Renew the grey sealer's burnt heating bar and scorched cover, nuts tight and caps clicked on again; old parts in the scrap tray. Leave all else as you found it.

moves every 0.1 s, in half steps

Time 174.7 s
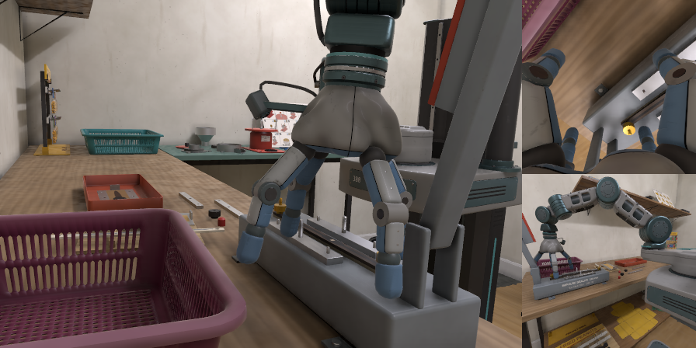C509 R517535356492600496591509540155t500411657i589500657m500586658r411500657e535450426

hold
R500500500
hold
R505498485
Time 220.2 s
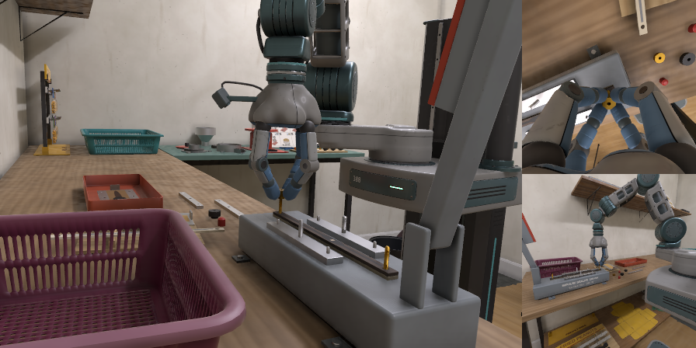C509 R507530417500600500572500570013t500484657i516500657m500517657r483500657e528429476

R464468548500560500500
R446480571500582498500
R437492586500592498500
R434500589500596500500
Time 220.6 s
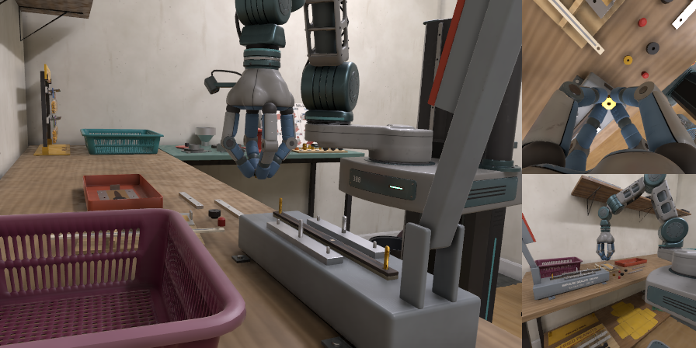C509 R497526431500600500598500521013t500484657i516500657m500517657r483500657e527426486

R434500589500598500500
R434500591502598500500
R432502591502596500500
R432502589500596500500
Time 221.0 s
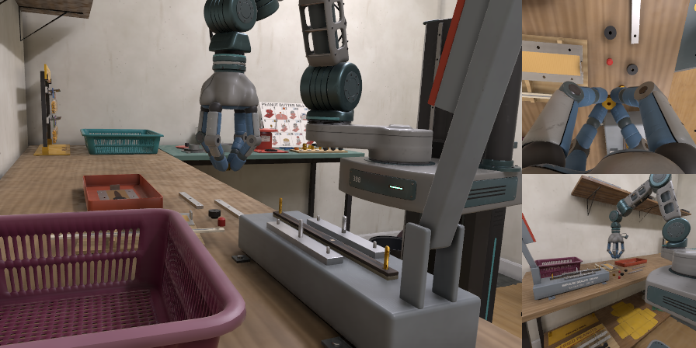C509 R484526448500600500591500458013t500484657i516500657m500517657r483500657e525425496

R434504589500598500500e481506537
R436512588502598500500e477510532
R440534580502596500500
R449560565500596500500
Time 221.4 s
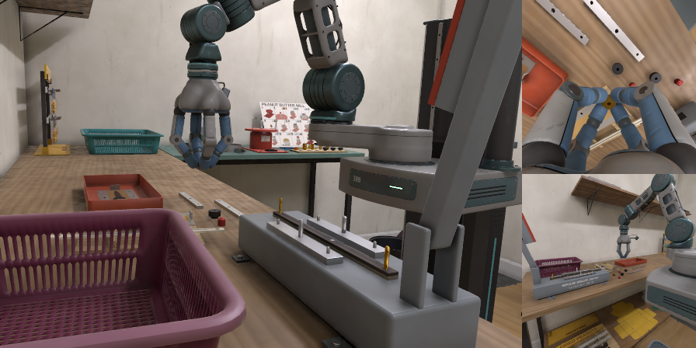C509 R468530469500600500531500405013t500484657i516500657m500517657r483500657e520427502

R467582543500596500500
R483592523502590502500
R495582505502562502500
R500562500500534502500
